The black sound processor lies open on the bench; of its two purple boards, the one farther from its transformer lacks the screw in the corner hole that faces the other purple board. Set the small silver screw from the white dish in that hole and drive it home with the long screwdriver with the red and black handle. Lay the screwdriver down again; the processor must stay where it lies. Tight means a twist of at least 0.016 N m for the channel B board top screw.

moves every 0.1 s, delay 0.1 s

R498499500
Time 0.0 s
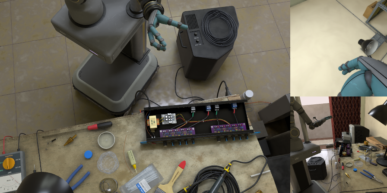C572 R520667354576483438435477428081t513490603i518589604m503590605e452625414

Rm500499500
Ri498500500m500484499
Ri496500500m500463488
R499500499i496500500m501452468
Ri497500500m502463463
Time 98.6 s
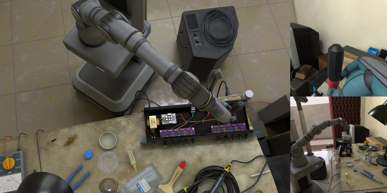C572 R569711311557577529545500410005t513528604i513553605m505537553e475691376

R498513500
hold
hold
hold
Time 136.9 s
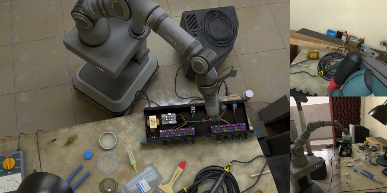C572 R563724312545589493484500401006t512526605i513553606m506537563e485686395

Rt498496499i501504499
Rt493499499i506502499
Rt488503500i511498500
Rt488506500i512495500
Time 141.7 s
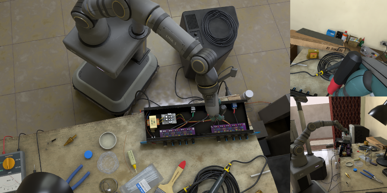C572 R563724312545589493484500401000t502532605i524550605m506537563e485686395

Rt506503500
Rt507503499i497496498
Rt508503499i496496499
Rt509504498i495496498
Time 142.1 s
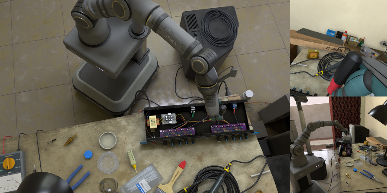C572 R563724312545589493484500401001t503531605i521550605m506537563e485686395

Rt509505498i495496498
Rt508506498i495495498
Rt507507498i497495499
Rt504501500i497501501
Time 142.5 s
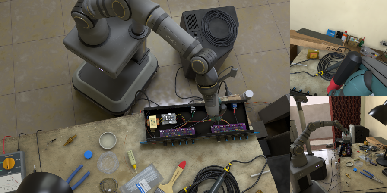C572 R563724312545589493484500401006t510526605i515552605m506537563e485686395

Rt503499500i499503501
Rt502496500i499505500
Rt499496499i500504499
Rt494498499i505502499
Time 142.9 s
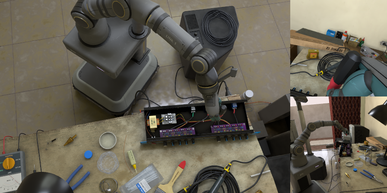C572 R563724312545589493484500401008t513526605i512555606m506537563e485686395

Rt488502500i510499500
Rt487505500i512495500
Rt491507500i508494500
Rt498508500i502493500
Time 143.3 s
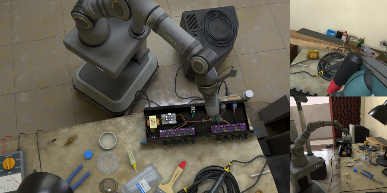C572 R563724312545589493484500401011t506524605i519557606m506537563e485686395

Rt504508500i497492499
Rt507508499i496492498
Rt507505500i497495499
Rt506504500i497496499
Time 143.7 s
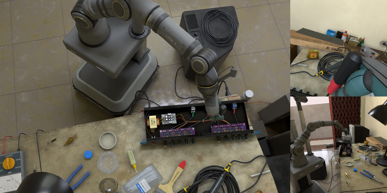C572 R563724312545589493484500401000t502532605i523549605m506537563e485686395

Rt506503499i496496498
Rt507503499i495496498
Rt508504498i495496498
Rt509505498i496496498
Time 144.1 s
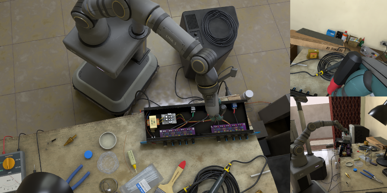C572 R563724312545589493484500401002t504530605i521550606m506537563e485686395

Rt509506498i496496499
Rt508507498
Ri498495499
Rt503499500i498502500
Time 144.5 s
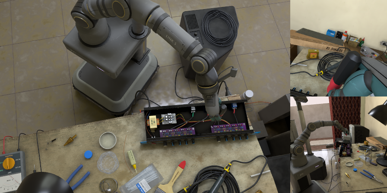C572 R563724312545589493484500401006t511527605i514553606m506537563e485686395

Rt502496500i498505500
hold
Rt497497500i503503500
Rt491500500i509500500
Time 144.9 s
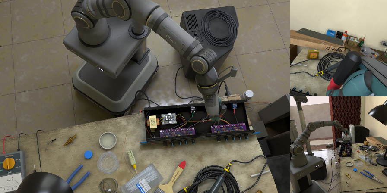C572 R563724312545589493484500401010t514524605i512557606m506537563e485686395

Rt487504500i512496500
Rt488506499i511495499
Rt495507499i505494499
Rt502508499i499493499
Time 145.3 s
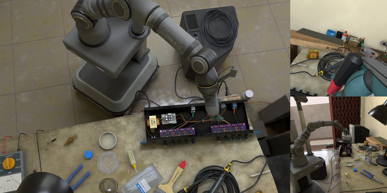C572 R563724312545589493484500401010t504524605i522555606m506537563e485686395

Rt506509500i495492499
Rt506506500
Rt506504500i496496499
hold
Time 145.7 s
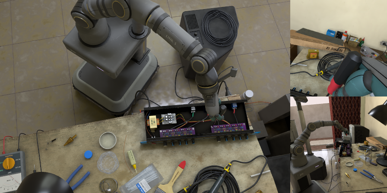C572 R563724312545589493484500401000t503532605i523550606m506537563e485686395

Rt507503499i496496498
Rt507504498i495496498
Rt508504498i495496498
Rt508505498i495496498
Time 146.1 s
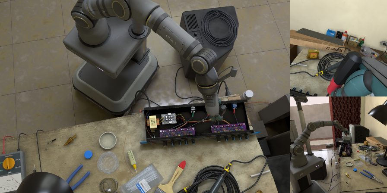C572 R563724312545589493484500401003t505529605i519551606m506537563e485686395

Rt508506498i496495498
Rt507507498i497495499
Rt504501500i498502501
Rt503498500i499504501
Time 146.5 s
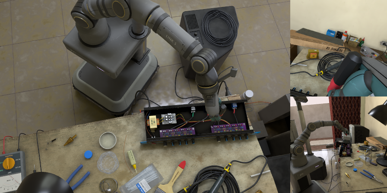C572 R563724312545589493484500401006t511526605i513552605m506537563e485686395

Rt502496500i499505500
Rt499496499i501504499
Rt493499499i506502499
Rt488503500i511498500
